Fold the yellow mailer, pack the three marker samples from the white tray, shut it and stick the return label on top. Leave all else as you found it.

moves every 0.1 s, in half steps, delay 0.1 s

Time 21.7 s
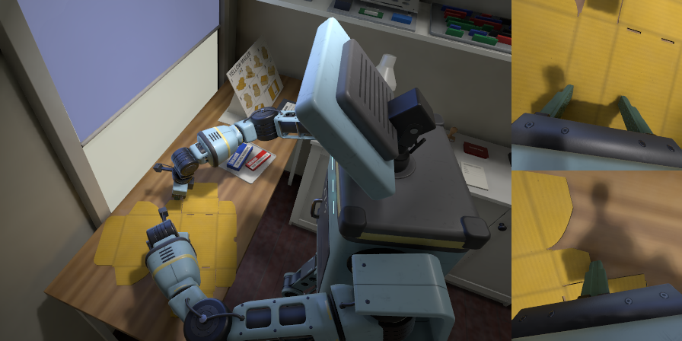C548 R445746435479598505496494600000e523678469 L450744385498593538600500505080e490673300

R499476485
R500470482
R499468475e492482500
R499472475494500499500
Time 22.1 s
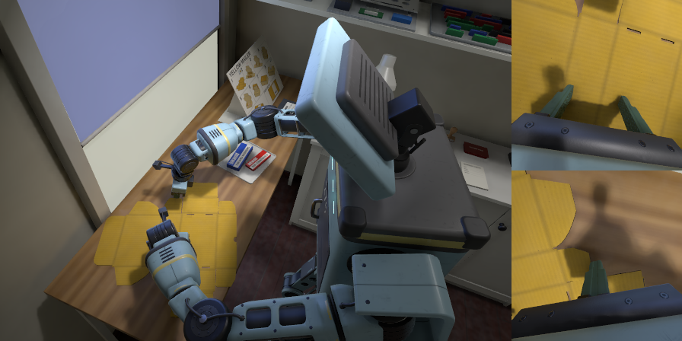C548 R445741435479598505497494600000e522677469 L450744385498593538600500505080e490673300

R498494498482500498500
R498520522468498498500
R497540526465498499500
R496542511471500500500
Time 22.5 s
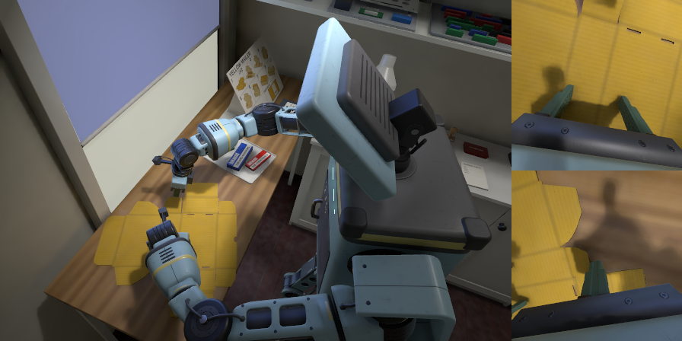C548 R445740434480598493496506600000e524676472 L450744385498592538600500505080e490673300

R496524489484500499500
R497500475494500499500
R498482467
R500472457500498500500
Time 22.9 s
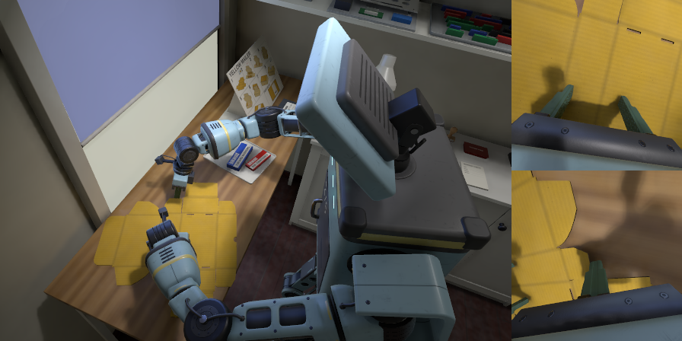C548 R445744435480596481497519598000e526679473 L450744385498593538600500505080e490673300

R501468445512498500500
R503472435524498501500
R503488433522498500500
R500494451
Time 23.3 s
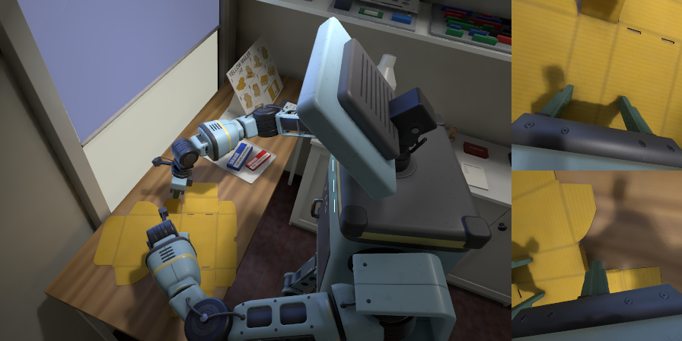C548 R446737425479597490497510599000e522677470 L450744385498593538600500505080e490673300

R498504459494500499500
R499514463482500498500e500508492
R499524465478500498500
R498532471482500498500
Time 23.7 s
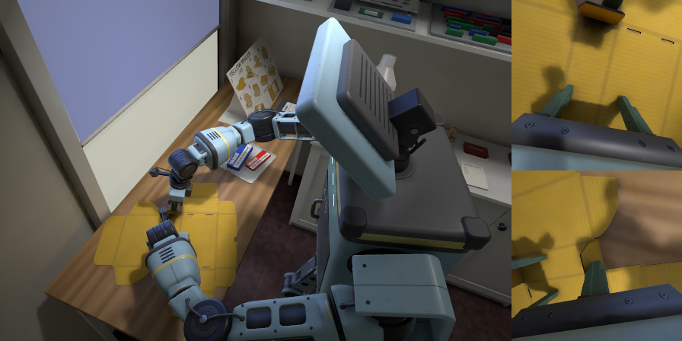C548 R446737416479597489497511599000e520677465 L450744385498592538600500505080e490673300

R498540477488500500500
R499540485
R499526494
hold
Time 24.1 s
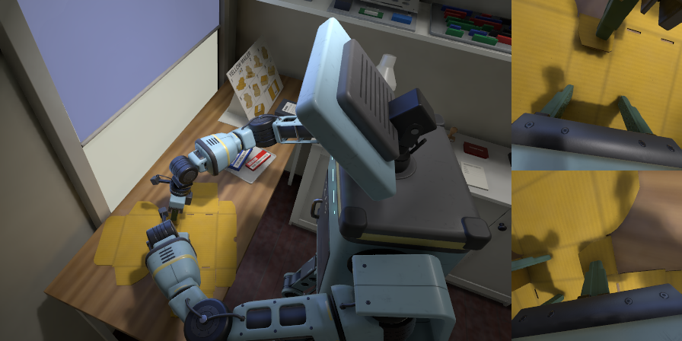C548 R446744410480596480497520598000e521682462 L450744385498592538600500505080e490673300

hold
R498502500
R499470506504498499500
R497432514508498500500
R496412532516500501500
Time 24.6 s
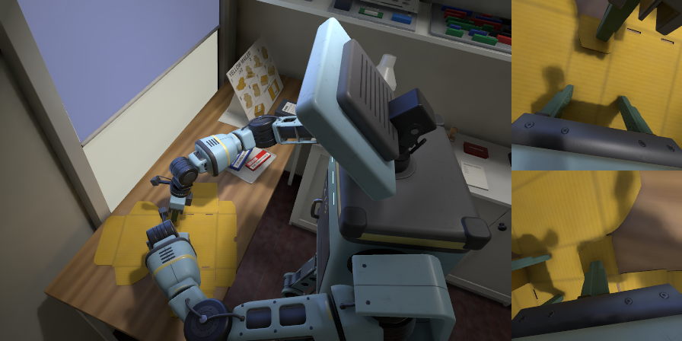C548 R446742410480596481496519598000e521681463 L450744385498592538600500505080e490673300

R505420538521500498500
R539462510509500494500e505476525
R575504472494498491500e522508531
R597526454484498489500e533530531
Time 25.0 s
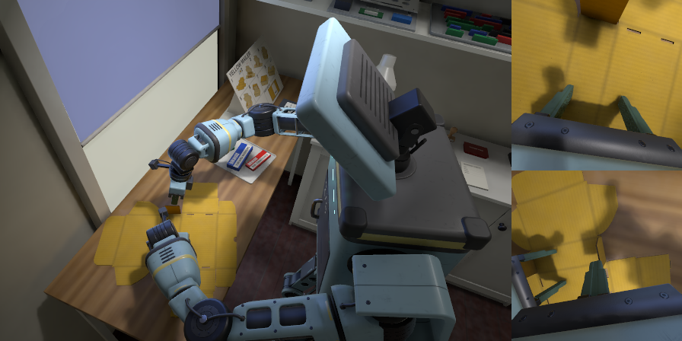C548 R450726415480598491496509600000e520673468 L450744385498592538600500505080e490673300

R600526450482498488500e536532525
R598522450482498488500e535532521
R596522448482498488500e533532517
R598526448482498486500e534534515
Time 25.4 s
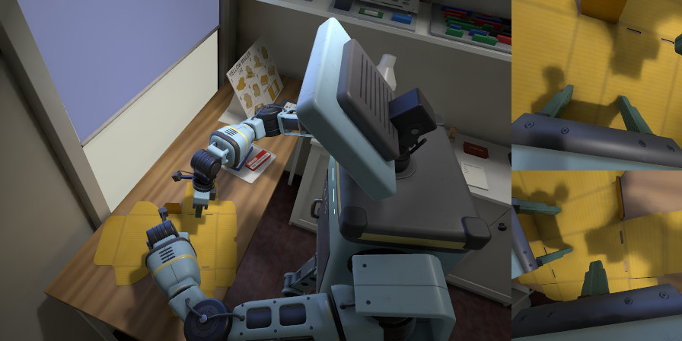C548 R471731405488597479496521598000e527679474 L450744385498592538600500505080e490673300

R596524450482498486500e534532513
R597524452482498488500
R595524452480498488500
R589534454478498486500
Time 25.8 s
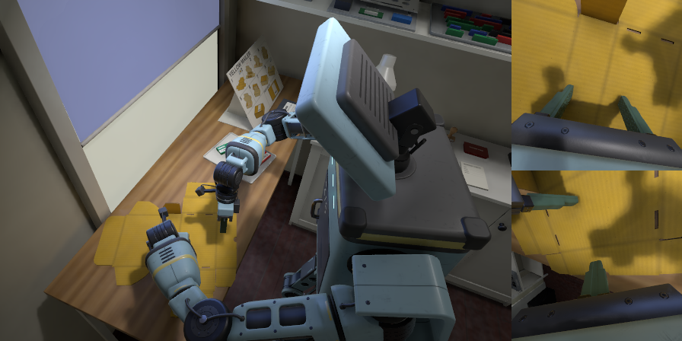C548 R493736393496594466497534594000e535686477 L450744385498592538600500505080e490673300

R573542461478496486500
R541536478485498491500
R513528494
R500522502
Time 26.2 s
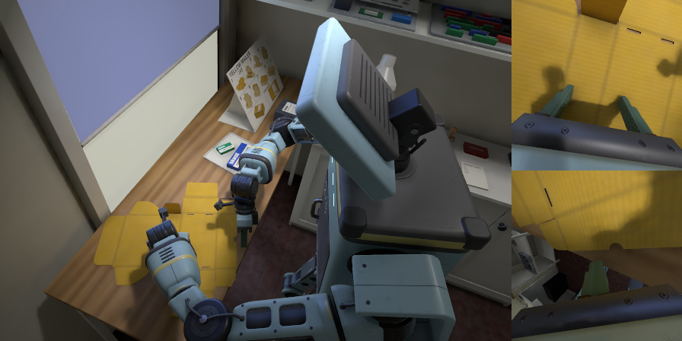C548 R508743385505588454499547589000e543694478 L450744385498592538600500505080e490673300

R496520501
R496514501
hold
hold
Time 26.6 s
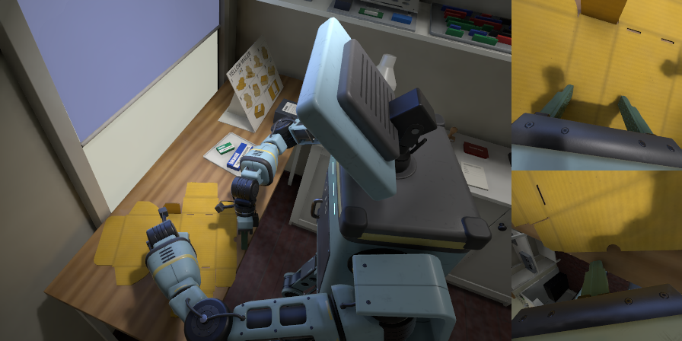C548 R509746385505588453499547588000e544695478 L450744385498592538600500505080e490673300

R489506506
R482504511
R471502511
R468502506
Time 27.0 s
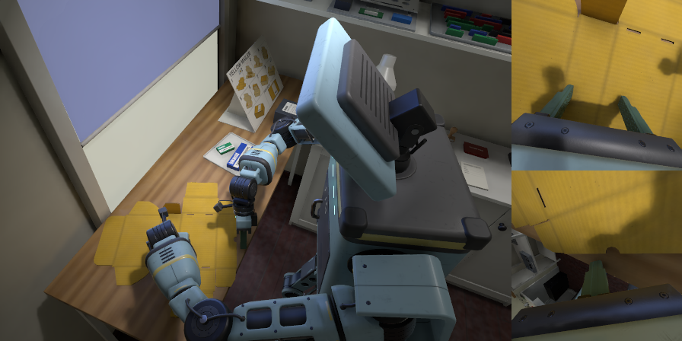C548 R507746386506588453499547588000e543694478 L450744385498592538600500505080e490674300

R477502504
hold
hold
R490502500
R486502499
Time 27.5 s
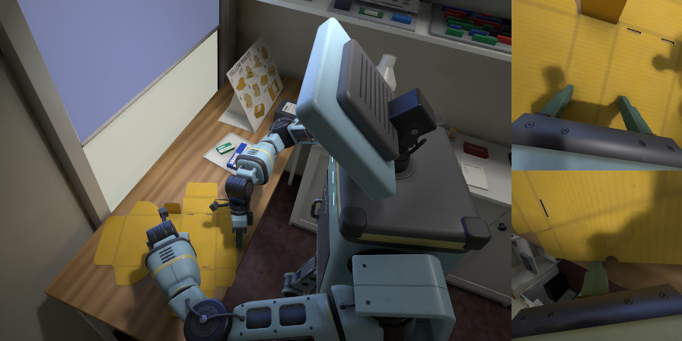C548 R504746387505588453499547588000e542694477 L450744385498592538600500505080e490673300

R485502501500500500500
hold
hold
R485496501
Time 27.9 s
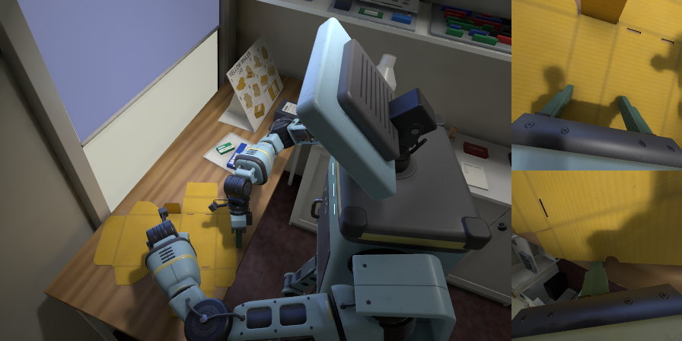C548 R504746387507588453499547588000e541694476 L450744385498592538600500505080e490674300

R484488501
R482474500
R480462500499500504500
R474456499
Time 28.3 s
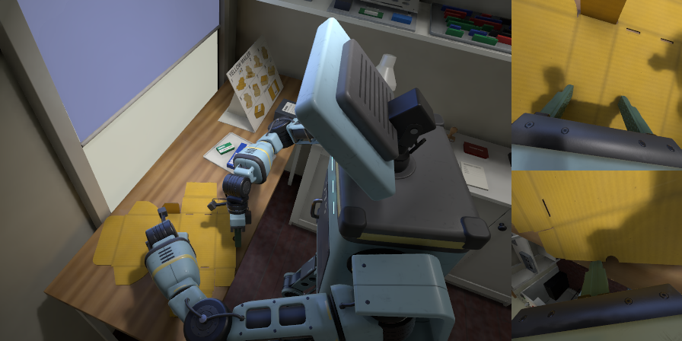C548 R503743387507588454499547588000e540693476 L450744385498592538600501505080e490673300

R474462499499500506500e481480502
R496488501498502518500 L506522501498500500500
R524518501498502530500
R526540501497500534500
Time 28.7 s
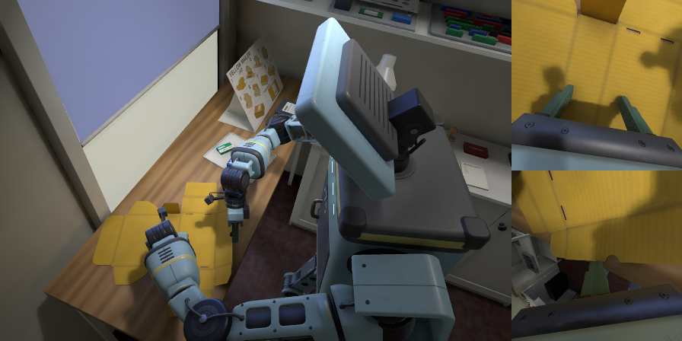C548 R501737386502588453497547588000e539690478 L450744385498592538600500505080e490673300

R510546502498500528500
R490530500499500516500
R474502499499500506500
R462476498
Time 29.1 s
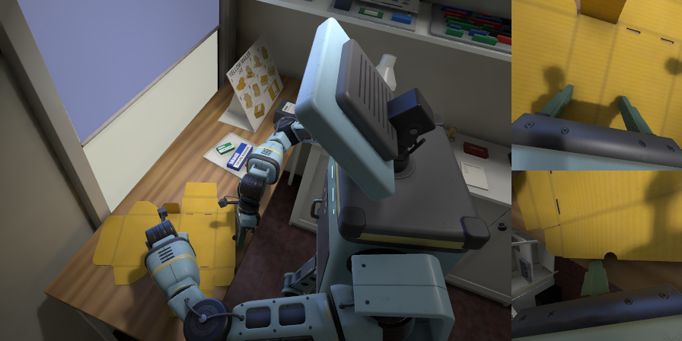C548 R504745387485587453487546588000e547694481 L450744385498592538600500505080e490674300

R449460500500502500500
R436458502502502488500
R433462499503502476500
R433472499500500478500
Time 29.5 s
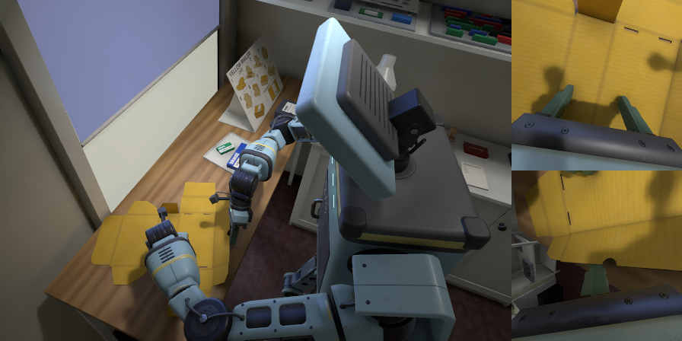C548 R497738386489587453489546588000e541691478 L450744385498592538600501505079e490674300

R439488498500500490500
R445502499501500506500
R451514498499500516500 L506522499
R455520499498502520500
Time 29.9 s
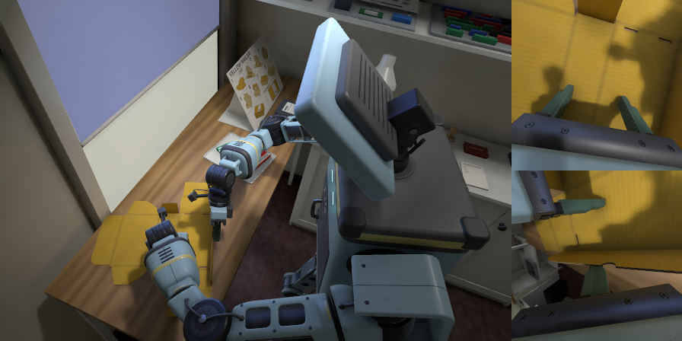C548 R484735386496588453493547588000e532688473 L450744385498592538600501505079e490673300

R459522500500502520500e503504496
R467524500501500516500e503504496
R473522501500500512500e503506496
R480516500
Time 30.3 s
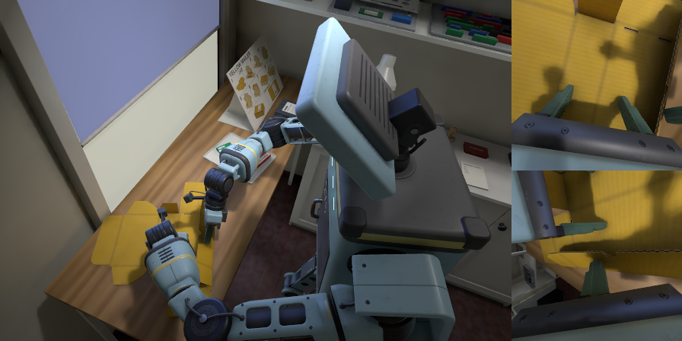C548 R477739385484587453486546588000e533690471 L450744385498592538600501505079e490673300

R484514501
hold
hold
hold
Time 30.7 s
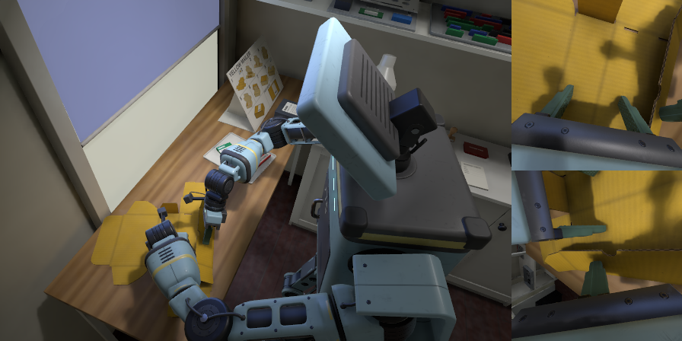C548 R476740385483586452485546588000e533690472 L450744385498592538600501505079e490674300

hold
hold
hold
hold
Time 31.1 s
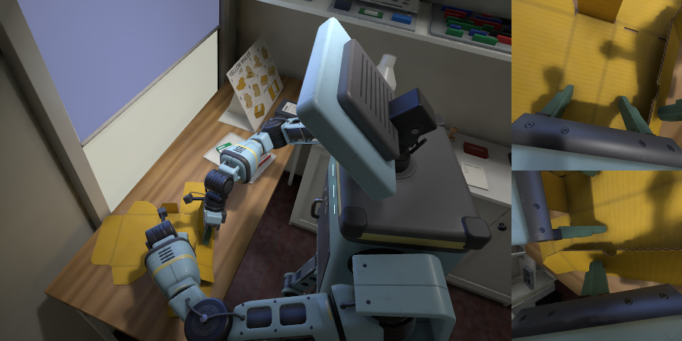C548 R476740385483586452485546588000e533690471 L450744385498592538600501505079e490674300

R488512500500502502500
R488518500
hold
hold
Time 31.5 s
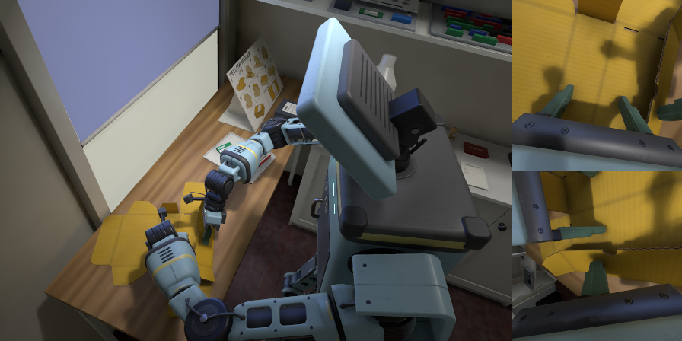C548 R476740385482586452485546587000e533690471 L450744385498592538600501505079e490674300

hold
hold
hold
hold
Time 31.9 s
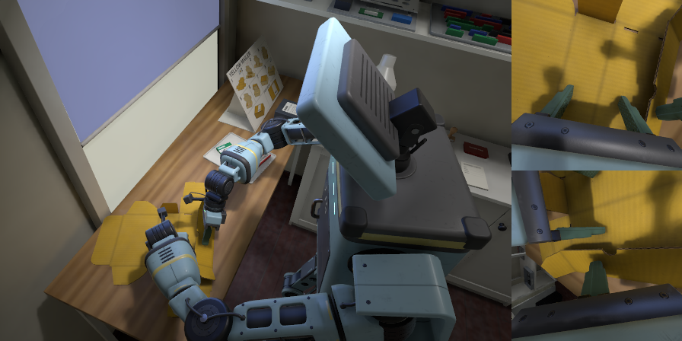C548 R476741385481586452485546587000e533690471 L450744385498592538600501505079e490674300

hold
hold
hold
hold
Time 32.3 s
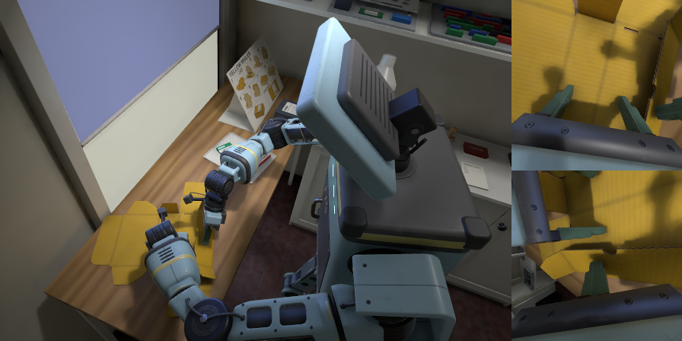C548 R476741385481586452485546587000e533691471 L450744385498592538600501505079e490674300

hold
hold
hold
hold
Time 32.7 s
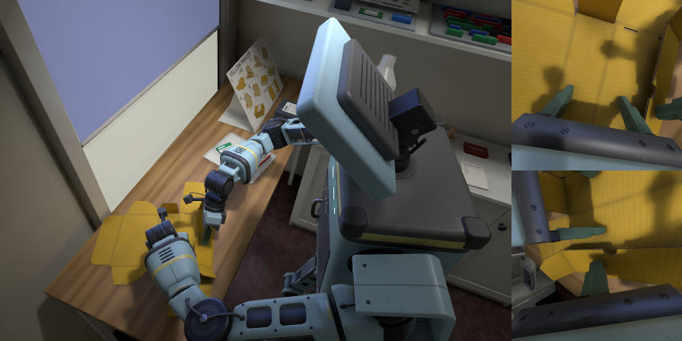C548 R476741385481586452485546588000e533691471 L450744385498592538600501505079e490674300

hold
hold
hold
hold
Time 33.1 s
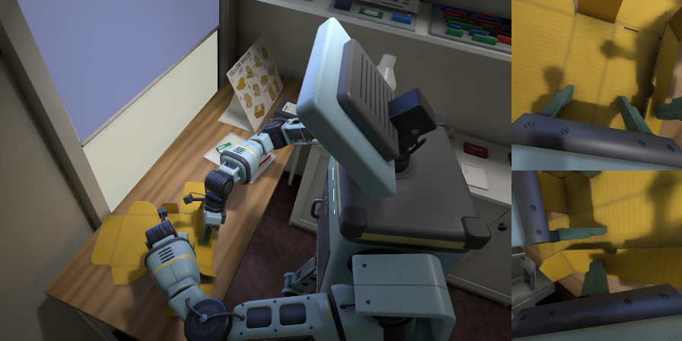C548 R475741385481586452485546588000e533691471 L450744385498592538600501505079e490674300

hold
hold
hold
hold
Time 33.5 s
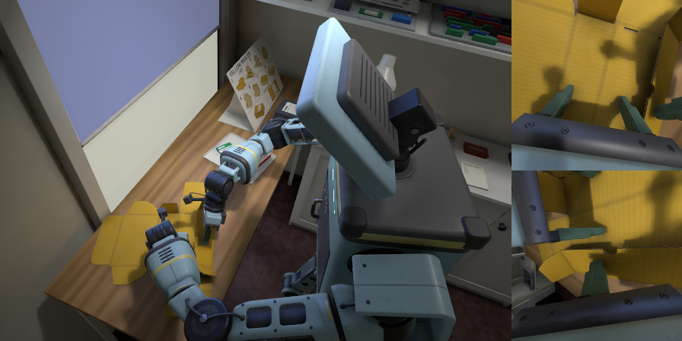C548 R475741385481586452485546588000e533691471 L450744385498592538600501505079e490674300

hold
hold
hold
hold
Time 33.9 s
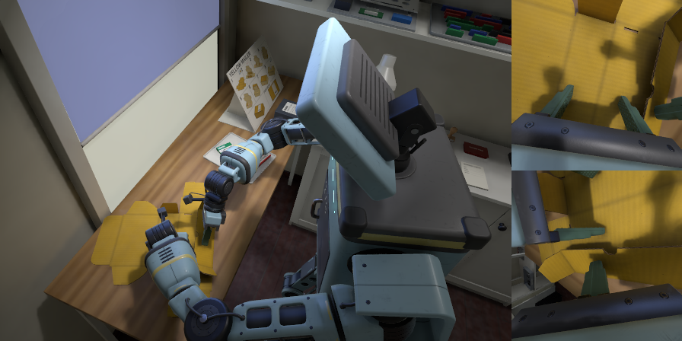C548 R475741385481586452485546588000e533691471 L450744385498592538600501505079e490674300

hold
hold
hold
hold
